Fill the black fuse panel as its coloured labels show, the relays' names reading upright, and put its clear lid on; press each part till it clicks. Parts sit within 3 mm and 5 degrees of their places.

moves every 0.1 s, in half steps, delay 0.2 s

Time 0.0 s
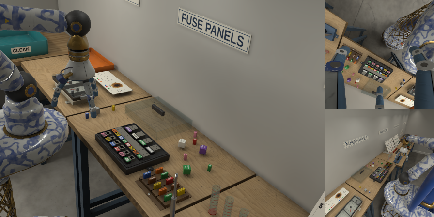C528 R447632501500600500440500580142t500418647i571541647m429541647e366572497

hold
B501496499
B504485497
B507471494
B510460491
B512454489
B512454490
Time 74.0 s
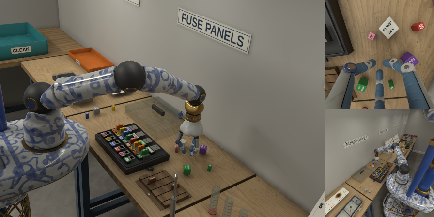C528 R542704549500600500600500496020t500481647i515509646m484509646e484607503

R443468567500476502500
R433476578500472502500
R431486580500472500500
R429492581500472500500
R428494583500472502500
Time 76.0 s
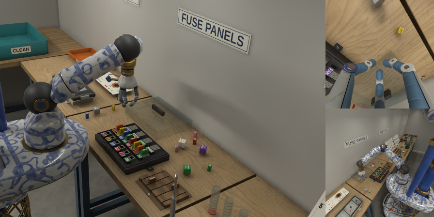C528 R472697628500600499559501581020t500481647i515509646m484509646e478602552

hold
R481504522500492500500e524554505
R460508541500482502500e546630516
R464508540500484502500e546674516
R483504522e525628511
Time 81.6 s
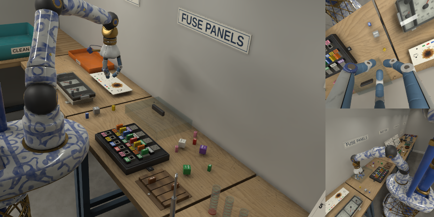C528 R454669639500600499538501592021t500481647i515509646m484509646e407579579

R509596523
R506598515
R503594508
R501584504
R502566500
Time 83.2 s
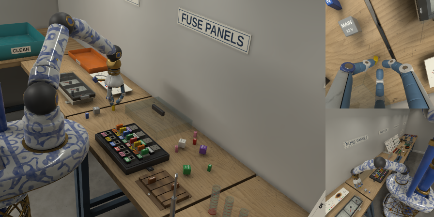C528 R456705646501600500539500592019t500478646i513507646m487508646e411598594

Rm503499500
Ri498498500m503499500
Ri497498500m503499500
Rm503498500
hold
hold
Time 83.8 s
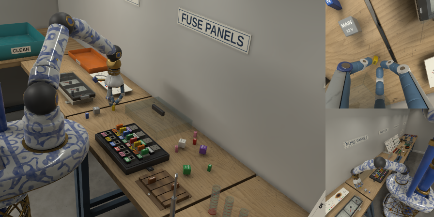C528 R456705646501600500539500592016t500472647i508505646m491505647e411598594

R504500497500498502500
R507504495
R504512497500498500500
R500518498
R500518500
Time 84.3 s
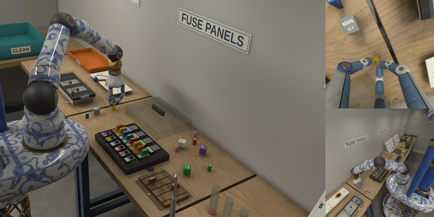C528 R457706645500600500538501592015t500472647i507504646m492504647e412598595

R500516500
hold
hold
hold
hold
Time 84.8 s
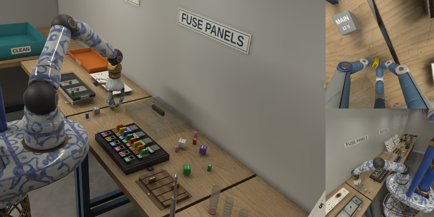C528 R457709645500600499538501593015t500472647i507504646m492504647e413600595

R501500496t500503500i498499500m503498500
Rt500505500i496498500m504498500
R501500496t500505500
Rt500505500
Rt500505500
Rt500505498i492496495m509495495
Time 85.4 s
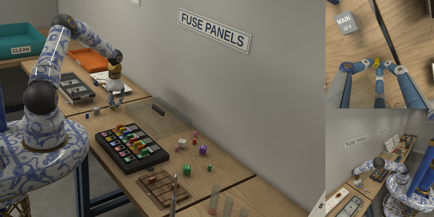C528 R457709644500600500538500593010t500476647i507503648m493503648e413599595

Rt500512494i482490488m519490487
R500496500t500519490i474485479m527485478
R500478498t500520489i473485477m528485476
R501458490500502500500t500520490i473485478m528485477
R503444464500508500500
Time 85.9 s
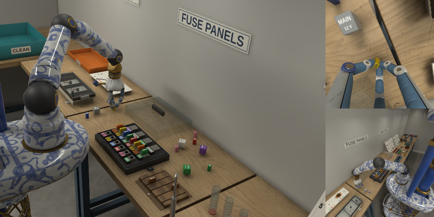C528 R457708644500600500538500593005t500480646i505502647m495502647e413598595

R506438436500514500500
R509446414498518502500e486438454
R511464403498522502500e488446454
R512478397498522500500
R512486393498522500500
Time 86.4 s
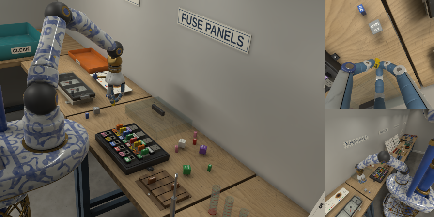C528 R459694627500600500550500587005t500480646i505502647m495502647e410583583

R512492393498524500500
R512498393498524500500
R512500393498522500500
R512502395498522500500e509474461
R512502393498524500500e511476463
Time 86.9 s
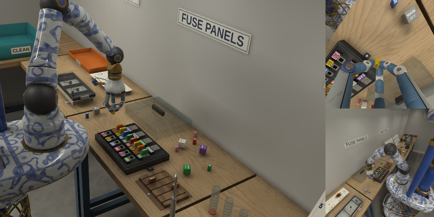C528 R462692598500600500567500574005t500480646i505502647m495502647e412572570

R510504392498524500500e515478464
R511508401498522500500e520484468
R512512411498518500500e523490477
R509518435498514500500e523498491
R503522462498508500500e520504505
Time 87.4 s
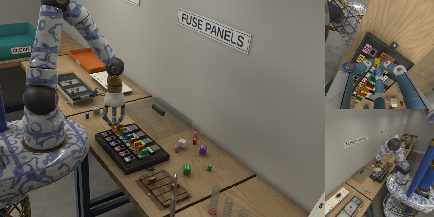C528 R465694574500600500580500560005t500480646i505502647m495502647e416567562

R502514484e511506508
hold
hold
hold
R498504500500504500500
R498506498500508500500
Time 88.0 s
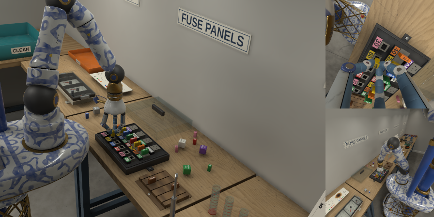C528 R466697566500600499583500556005t500480646i505502647m495502647e420567561

R500508498
R500508500
R500510500
R500512500
R500508500
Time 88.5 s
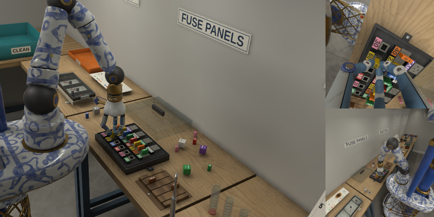C528 R466699566500600499585500553005t500480646i505502647m495502647e422568562

hold
hold
R500508500t500523488i469484473m531483472
R500512500t500527484i465481465m536480464
Rt500528483i464480464m536480463
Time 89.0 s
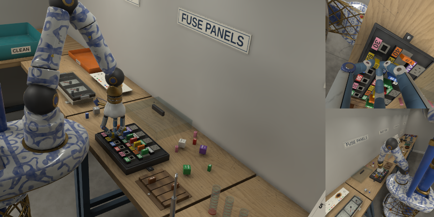C528 R466700566500600499585500553005t500480646i505502647m495502647e423569563

hold
Rm536480463
hold
Rt500510495i478488483m523488482
Rt500488500i502502500m498502500
Rt500484499
Rt500484499
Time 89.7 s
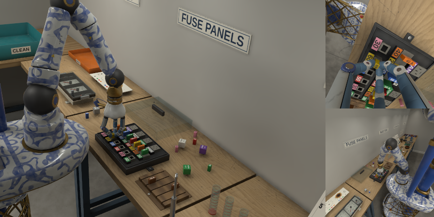C528 R466701566500600499584500553005t500479645i505501646m495502647e423569564

Rt500495501
Rt500505502
R500500500t500508502
hold
hold
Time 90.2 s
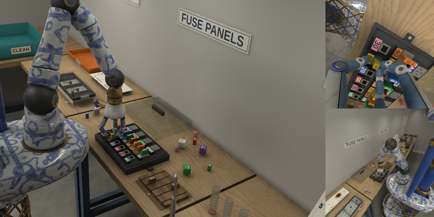C528 R466702566500600499585500553017t500468646i507504647m493504647e424569564

hold
hold
R502486502
R502474502
R498472498
R493478495500498500500
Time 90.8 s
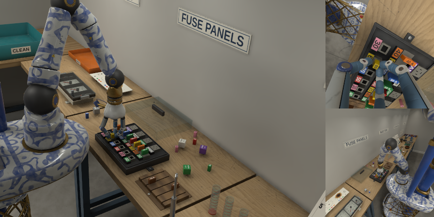C528 R466701566500600499584500554014t500472646i507504647m493504647e423569563

R485488492500496502500
R481500489500496502500
R487510492
R495518495
R500520498
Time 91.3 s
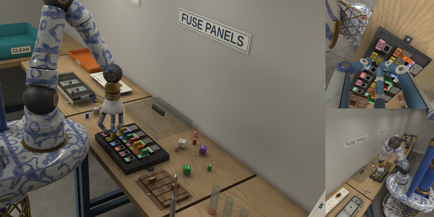C528 R463697564499600500583501556014t500472646i507504647m493504647e420565558

R500522500i500501501
R498518500i500502502m499502502
R498516500i500505503m497504503
Rm496505504
Ri500507503m497506504
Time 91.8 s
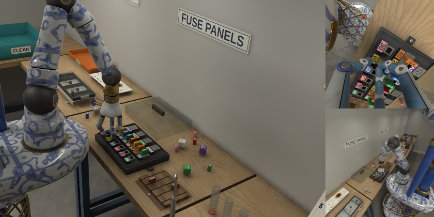C528 R463699564500600500583500555012t500472646i506502645m494502645e421566560

R500514500i502508505m496508506
R500504500i502509505
R504494501i502509505
R518488504500498500500i503507503m495508504
R535484507500494500500i502502500m496504501
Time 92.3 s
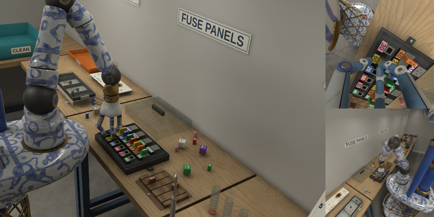C528 R462698564499600500583501556017t500472646i507508649m493507649e420566559

R563482510498488500500i500495498m500497498e519514523
R587486516500484500500i499494497m503494496e536524535
R599492517500482500500
R603496516500482498500m502497498
R603498516500482498500
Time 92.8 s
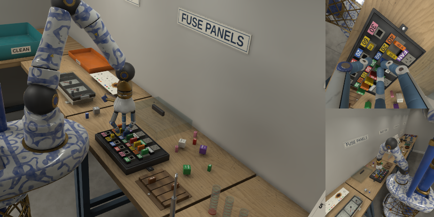C528 R478694567499600499577501563017t500472646i508506648m491506648e425568562

R603498518500482498500
R603498518502480498500
R603498518502480498500e563546514
R603500518500482498500e561550514
R601502517500482498500e563552508
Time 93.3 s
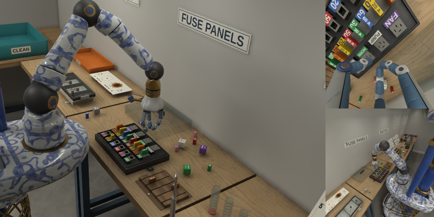C528 R508694572499600499564501577015t500472646i507504647m492505647e444581570

R601504517502482498500e566554501
R603506518502482498500e567558495
R601510517502482498500e570566491
R599516517503482496500e568574487
R591528516503484496500
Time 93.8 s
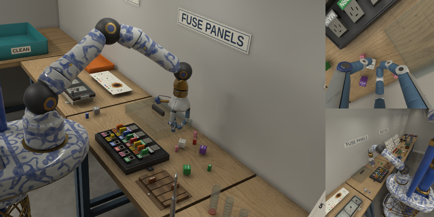C528 R536695577499600499550501587015t500472646i507504647m492505647e463598571

R577536514500486498500
R547538508500492498500
R524534505503496496500
R508520503
hold
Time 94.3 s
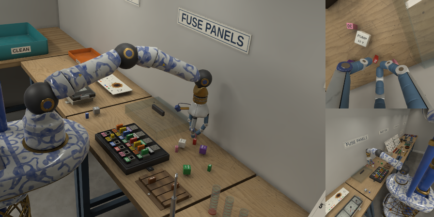C528 R553704580499600499540501592015t500472646i507504647m492505647e477616566

R500500500500500500500
hold
hold
R500500498
R501504496500502500500
R501512496
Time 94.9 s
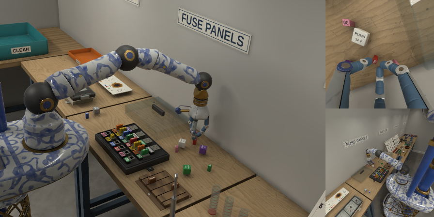C528 R553705580500600500540500592015t500472646i507504647m492505647e477617566

R500518498
R500516500
R500514500
hold
hold
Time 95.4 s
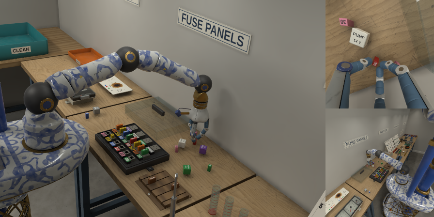C528 R553708580500600500541500591015t500472646i507504647m492505647e478619566

hold
R498500498t500505500i496498500m504497500
R497502496
R497500496t500505500
Rt500505500
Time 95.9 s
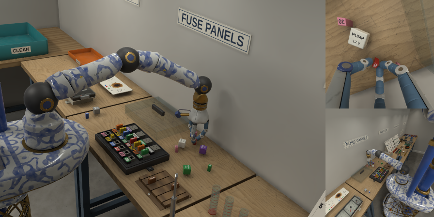C528 R553709579500600500541500591012t500474646i507504647m493504647e477619566

Rt500501500i497499498m504499498
Rt500507497i487493492m514493492
Rt500515493i478487484m523488484
Rt500521489i472484476m529484476
Rt500520490i472485477m528485477
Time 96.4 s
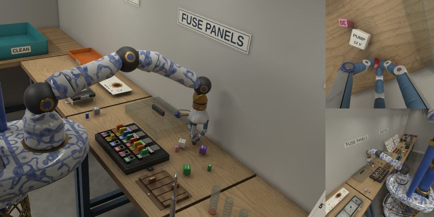C528 R552709579500600500541500591007t500478646i506502647m494502647e477618566

R500496500
R498478498500502500500
R490456497
R467438488500508500500
R440432478500514500500
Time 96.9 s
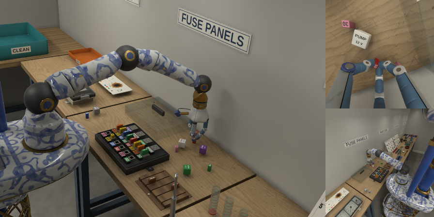C528 R552705578500600500542500591005t500479646i505501647m495501647e476615566

R417442469500518500500e429402515
R404458465500520500500e424410512
R396474462498522502500e425420504
R396486462497522504500e432430497
R396492460500520502500e435438491
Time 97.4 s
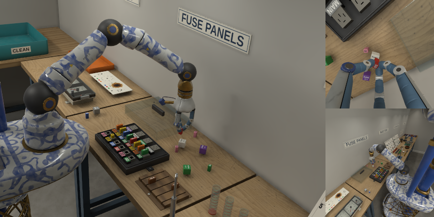C528 R530692570501600500556499583005t500479646i505501647m495501647e458590568

R394496460500522502500
R392498460497522504500
R394500460497522504500
R396502462498522502500
R394504462498522502500e441460472
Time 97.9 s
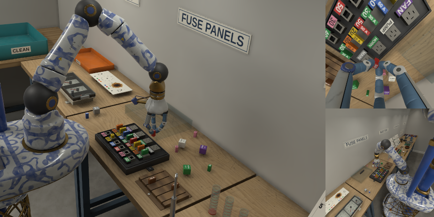C528 R502691559500600500571500570005t500479646i505501647m495501647e441574563

R400510463500520502500e451468473
R412518466500518502500
R441526476498514502500
R469530488498508502500
R489520494
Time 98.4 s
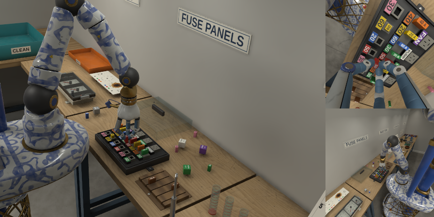C528 R478694550500600500582500557005t500479646i505501647m495501647e430566556

R496506497
hold
hold
hold
hold
